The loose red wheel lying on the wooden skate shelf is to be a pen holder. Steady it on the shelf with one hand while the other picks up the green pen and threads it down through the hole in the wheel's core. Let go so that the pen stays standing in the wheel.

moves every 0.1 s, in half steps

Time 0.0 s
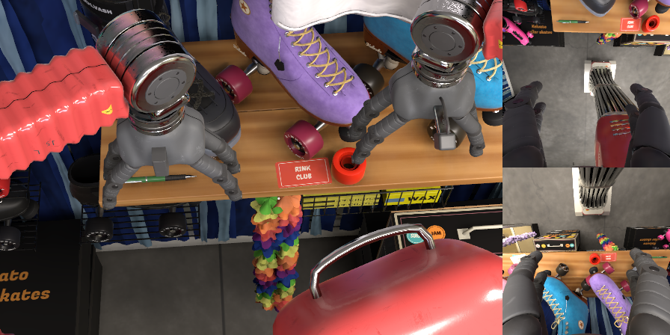C561 R548708375500600500400500492126t518426647i518574647m482574647r482426647e618630336 L473702356500600500600500508126t518574647i518426647m482426647r482574647e410643304

R500498498 L500498498
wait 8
R500500498500502502500
R498512500500506510500t500504500i500496500m500496500r500504500 L496506501502494500500t500496500i500504500m500504500r500496500
R498528500500512520500t500507500i500493500m500493500r500507500 L493518503506490501500t500493500i500507500m500507500r500493500
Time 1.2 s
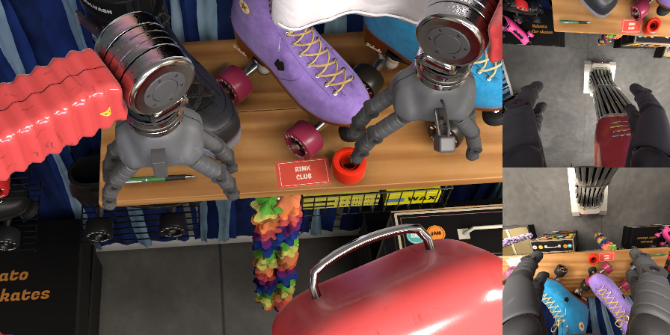C561 R547710376495600500400495495126t518429647i518571647m482571647r482429647e619631337 L472703356500600501599500511126t518572647i518428647m482428647r482571647e410643304

R500546500500520533500t500510500i500490500m500490500r500510500 L491528504508484499500t500490500i500510500m500510500r500490500
R498560502499526542500t500510500i500490500m500490500r500510500 L486534508510480500500t500490500i500510500m500510500r500490500
R496564501495528548500t500509500i500490500m500490500r500510500 L484540511512476500500t500491500i500511500m500511500r500489500
R496562501494528548500t500507500i500490500m500490500r500510500 L481548513512472500500t500493500i500511500m500511500r500489500
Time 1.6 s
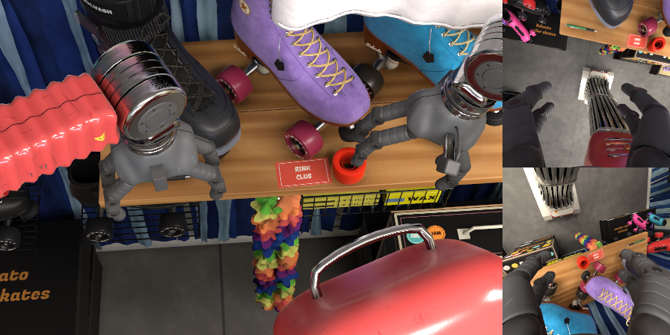C561 R546721376468595501406468511104t518440647i518560647m482560647r482440647e633639338 L470711358499600508597499524105t518560647i518440647m482440647r482560647e407645302

R498564502489528549500t500505500i500489500m500489500r500511500 L479554517512468500500t500495500i500511500m500511500r500489500
R497560504485528548500t500505500i500489500m500489500r500511500 L480552519512468500500t500495500i500511500m500511500r500489500
R497558506483528548500t500506500i500496500m500496500r500504500 L480550519510468500500t500494499i500511497m500511497r500489497e492514509
R497556506481528547500t500507500i500496500m500496500r500504500 L480552521510466500500t500493500i500511493m500511493r500489493
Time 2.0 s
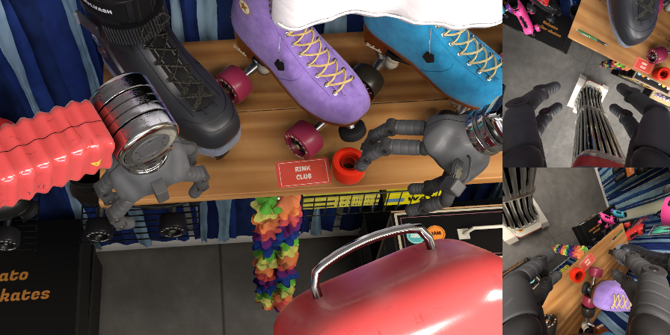C561 R544736377433575503432438538085t518448647i518549647m482549647r482451647e648656342 L465724364496599516587495550080t518552646i518456645m482456645r482544645e406648302

R497552506478528545500t500508500i500497500m500497500r500503500 L479554525509466497500t500492500i500511489m500511489r500489489
R497546506476528542500t500504500i500487499m500487499r500513499 L479550525509466497500t500491498i500510487m500510487r500490487
R497542506477530541500t500497500i500500499m500500499r500500499 L481548525507468497500t500491493i500510490m500510490r500490490
R497540506475530538500t500499500i500501500m500501500r500499500 L481546525505470497500t500491490i500504494m500504494r500496494
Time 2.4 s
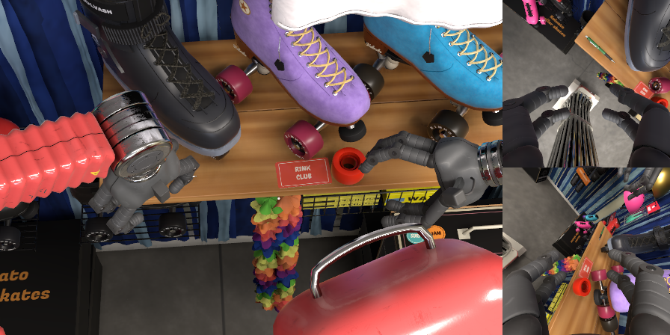C561 R542746379415551508464430562075t518451647i518543646m482543646r482458646e660680343 L460736369494598520572491569055t518540642i518469631m482469631r482531631e406650306

R499534506476526532500t500501500i500501500m500501500r500499500e531598487 L483540525505472497500t500491488i500504498m500504498r500496498
R501528506479524529500t500504499i500501500m500501500r500499500e521584485 L486536524502474498500t500491490
R499522504481524525500e518580479 L486532520502476498500t500492496i500503499m500503499r500497499
R499520504484522522500e516576478 L489528518503478496500t500494503i500513496m500513496r500487496
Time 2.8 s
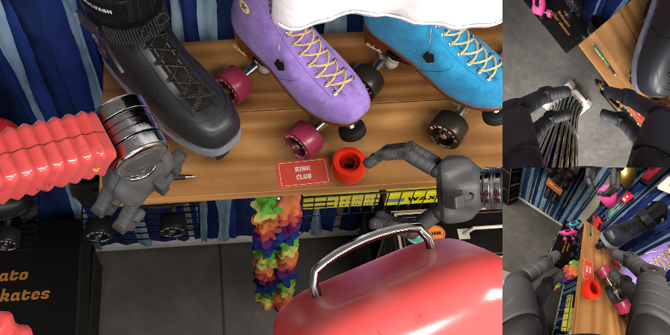C561 R542752381408535518491437577074t518455646i518544646m482544646r482456646e666699340 L457744375492598520556488582041t518529632i518472630m482472630r482528630e407651312

R500516502484520520500e512568478 L491524517501482496500t500504502i500500501m500500501r500500501
R499514504485518518500 L491522517500484498500t500501497i500498501m500498501r500502501
R497514504487518518500 L491522519500484498500t500499496i500494502m500494502r500506502
R499512504487520516500 L491520519501484496500
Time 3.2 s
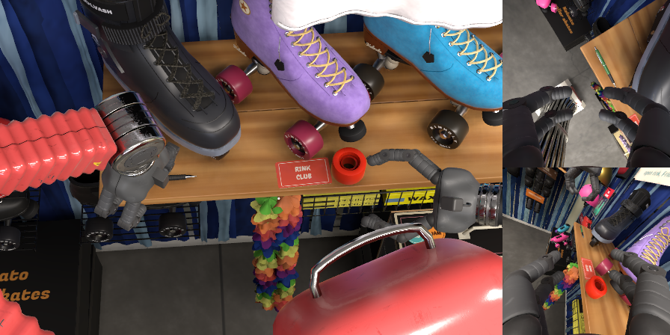C561 R542756382407525528510446584074t518455646i518545646m482545646r482455646e668714335 L455750379491598519545487588040t518529631i518473630m482473630r482527630e408653316

R500512500487520516500 L491520517501484496500
R500510502489518514500 L491520515500482498500
R500510502487518514500 L491522517498482498500
R499510504487520516500 L491522519499484496500
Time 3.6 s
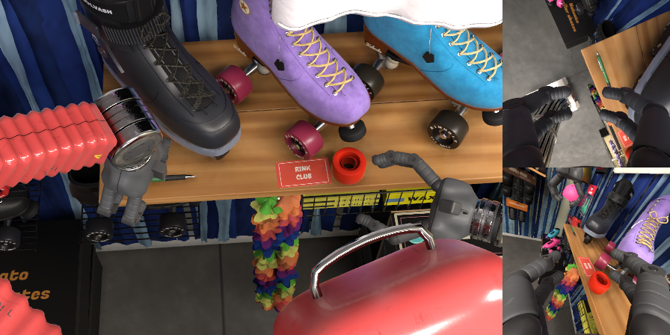C561 R542758383409520538526455586074t518455646i518545646m482545646r482455646e668728328 L453754382491598517534486593040t518528631i518472630m482472630r482528630e410655321

R499510504489522516500 L491520519499484496500
R500510502489522514500 L491520519501484496500e501518518
R499512504487524516500 L493522519501482496500e501520518
R499514506487530518500 L490524521499480496500
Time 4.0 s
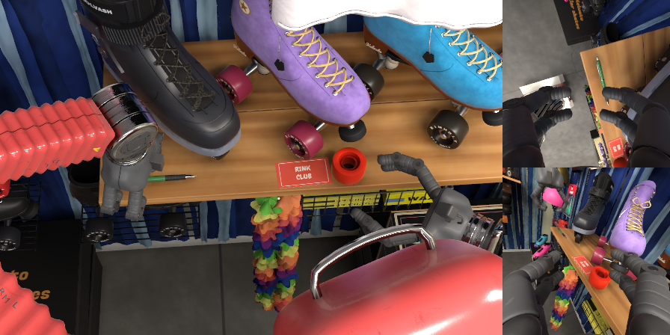C561 R542761385416513553547469582074t518455646i518545646m482545646r482455646e665743318 L451760387492599515519486597040t518528631i518472631m482472630r482528630e410658325

R499514508486534520500 L490526525497480493500
R501514508486536522500 L490526525497480493500
R500516510488542524500 L488526524497480493500
R500516510488544524500 L488526524499480492500
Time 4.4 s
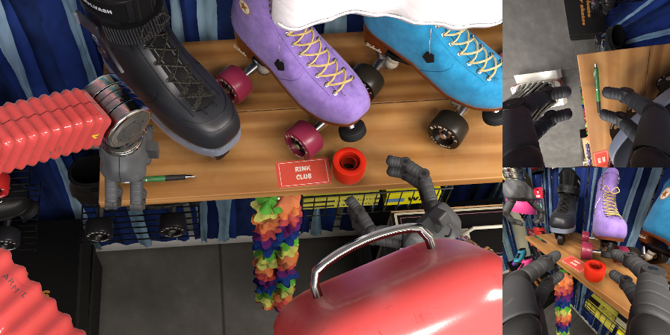C561 R543764388430507571570485570074t518455646i518545646m482545646r482455646e653764302 L449766392495599512506488599040t518528631i518472631m482472631r482528631e411663330

R501514508490540521500 L490522521499482492500
R501510506493534517500 L493518517499486494500
R501508506496526511500 L496514511499490496500
R499504504499516508500 L497508508498494498500
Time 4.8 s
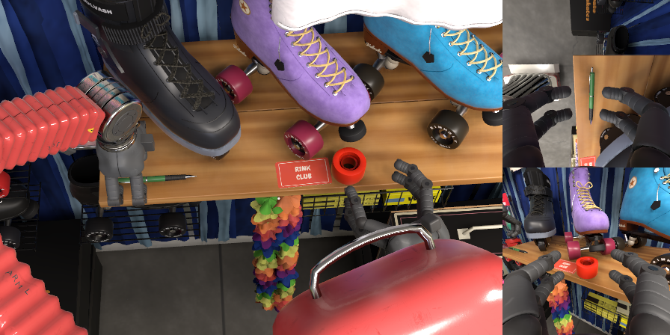C561 R544767391451504587587499549074t518455646i518545646m482545646r482455646e634779286 L447771396499599511493489599040t518528631i518472631m482472631r482528631e411666332

hold
hold
R500498498500500500500
hold
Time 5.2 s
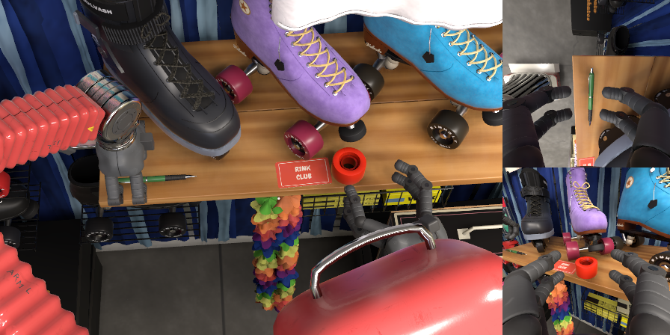C561 R544767391452504588588500548074t518455646i518545646m482545646r482455646e631781284 L447771397499599510493490599040t518528631i518472631m482472631r482528631e411667333

hold
hold
R500494498 L500496498
R498494498
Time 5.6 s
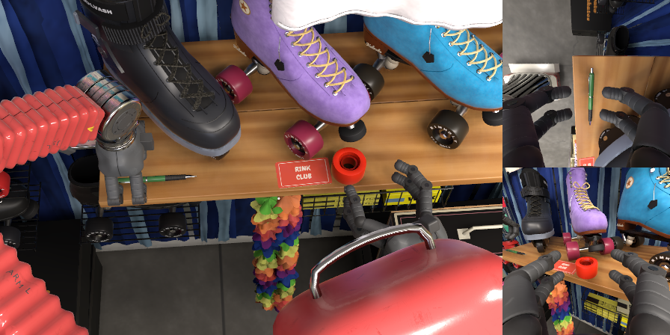C561 R544767391452504588588500548074t518455646i518545646m482545646r482455646e631781284 L447771397499599510493490599040t518528631i518472631m482472631r482528631e411667333

L498496498
hold
hold
R494506511 L505512507500498498500t500497500i500501500m500501500r500499500
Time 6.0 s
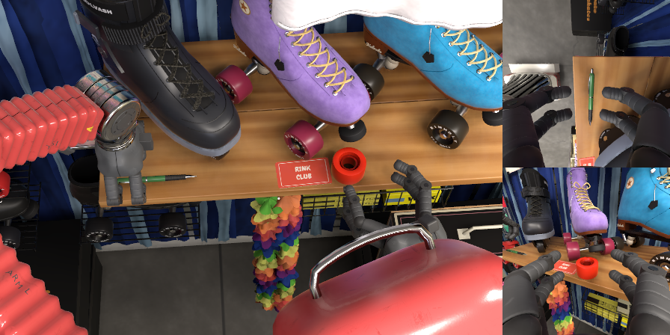C561 R543767391452504588588500548074t518455646i518545646m482545646r482455646e631781284 L447771397499599510493490599040t518528631i518472631m482472631r482528631e411667332

R485518526e482508519 L507528516t500494500i500505500m500505500r500495500
R479528539e473512526 L506540521
R476530542e468514529 L507540519i500505500m500505500r500495500
R477524541e468512531 L504534509t500498500i500504500m500504500r500496500
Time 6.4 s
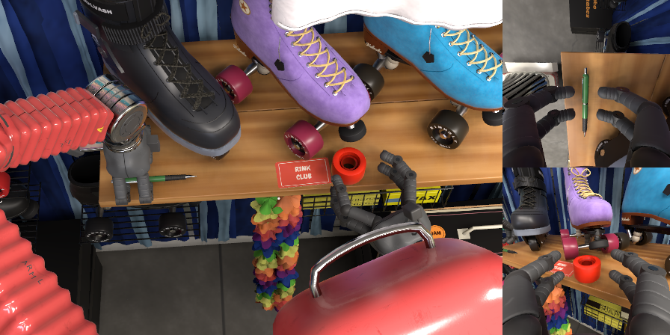C561 R539773399452504588588500548074t518455646i518545646m482545646r482455646e625783289 L448780401499600510492490599029t518522631i518477630m482477630r482523630e414671338

R480516535t500502500i500498500m500498500r500502500e472508530 L502526502i500503500m500503500r500497500
R483510527e479506525 L500518500t500498500
R486506522t500506500i500492500m500492500r500508500e484504520 L500512498t500500499i500503499m500503499r500497499
R494502513t500503500i500497500m500497500r500503500e492502513 L500504498t500501500i500501500m500501500r500499500
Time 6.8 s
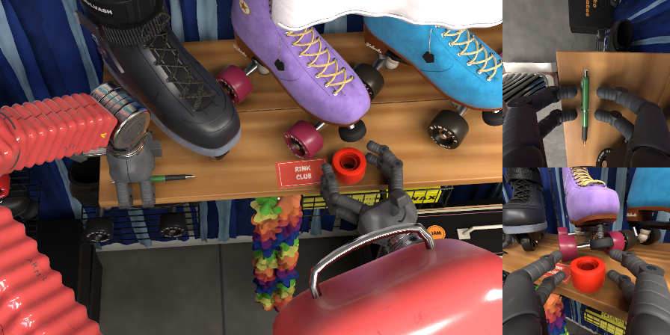C561 R535776405452503588588500548066t518459646i518541646m482541646r482460646e620785295 L448784401500599510492490599025t518521630i518481630m482481630r482520630e415674340

Rt500504500i500495500m500495500r500505500e499500504 Lt500500499i500501500m500501500r500499500
Rt500500501i500501500m500501500r500499500 Lt500499500i500499501m500499501r500501500
Rt500501500i500498500m500498500r500502500 Lr500501500
Rt500504500i500496500m500496500r500504500
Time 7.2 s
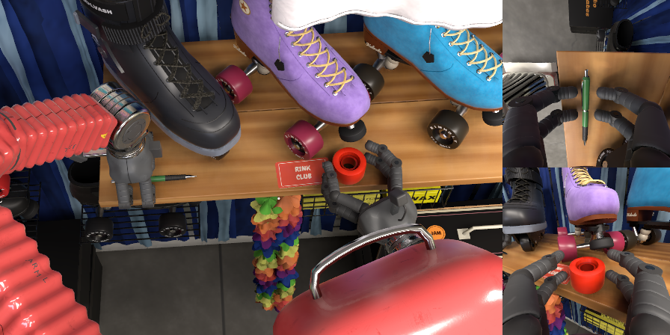C561 R535776405452504588588500548063t518460647i518539646m482539646r482461646e620785295 L448784401500599510492490599024t518520630i518481630m482481630r482520630e415674340

Rt500505500i500495500m500495500r500505500 Li500498502m500498502
Rt500505500i500495500m500495500r500505500
Rt500505500i500495500m500495500r500505500
Rt500501500i500498500m500498500r500502500 Li500498502
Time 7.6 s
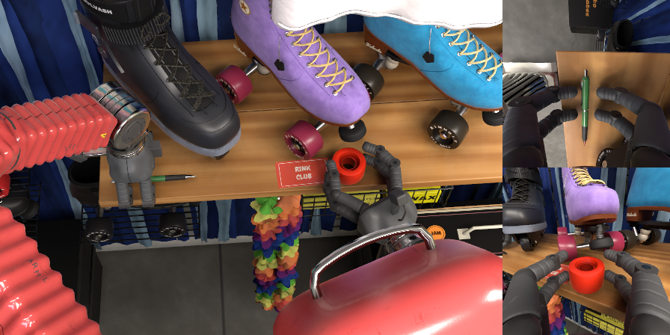C561 R535776405452504588588500548050t518467646i518533647m482535647r482466647e620785295 L448784401500599510492490599024t518520630i518481630m482481630r482520630e415674340

Rt500504499i500494499m500493499r500507499
Rt500505499i500492498m500490498r500510498
Rr500510498
Rt500505499i500493499m500488498r500512498 Lm500498502
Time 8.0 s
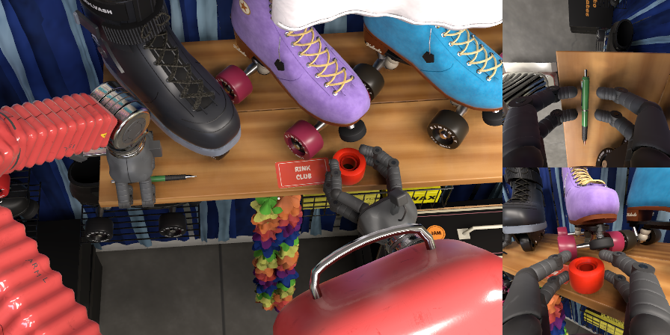C561 R535776405452504588588500548039t518471646i518526645m482534646r482467646e620785295 L448784401500599510492490599024t518520630i518480630m482480630r482520630e415674340

hold
Rt500497501i500506502m500497500r500503500
Rm500496501
Rm500495500r500504500 Li500497502
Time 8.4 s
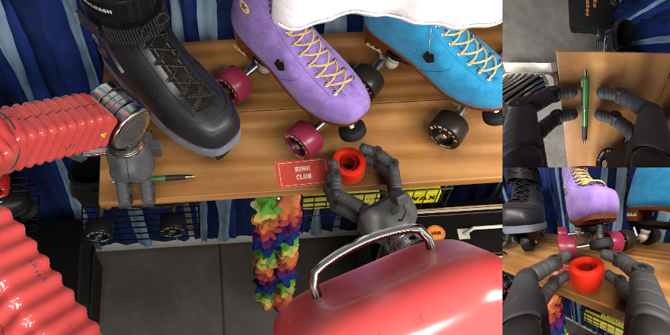C561 R535776405452504588588500548044t518470646i518529646m482535647r482466647e620785295 L448784401500599510492490599024t518520630i518480631m482480631r482520630e415674340

Rm500494500 Lm500497501
Rm500494499r500505500
Rm500493499r500506500
Rm500493499r500507500
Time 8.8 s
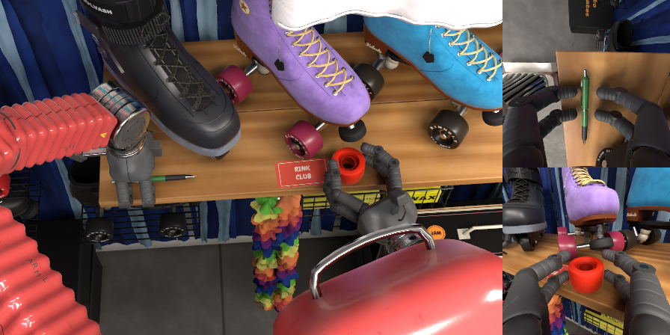C561 R535776405452504588588500548046t518469646i518531647m482534647r482466647e620785295 L448784401500599510492490599024t518520630i518480631m482480631r482520630e415674340

Rm500492499r500508499
hold
R500500500m500491498r500509498
hold
Rm500490498r500510498 Lm500498501
hold
Rm500490498
Rm500489498r500511498 Lt500496500i500503500m500503500r500497500
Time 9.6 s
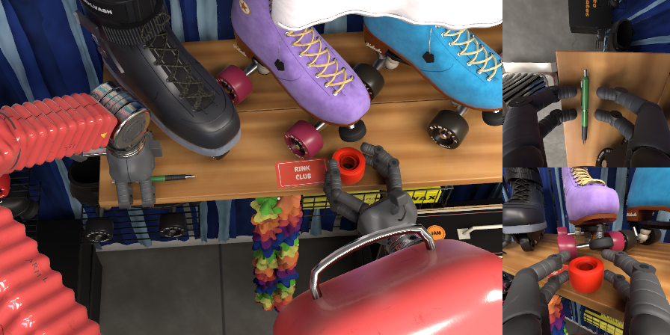C561 R535776405452504588588500548046t518469646i518531647m482533647r482466647e620785295 L448784401499599510492490599024t518520630i518480631m482480631r482520630e415674340

Lt500495500i500505500m500505500r500495500
Rm500488498r500512497
Lt500497500i500505500m500505500r500495500
Rr500513497 Lt500498500i500504500m500505500r500495500
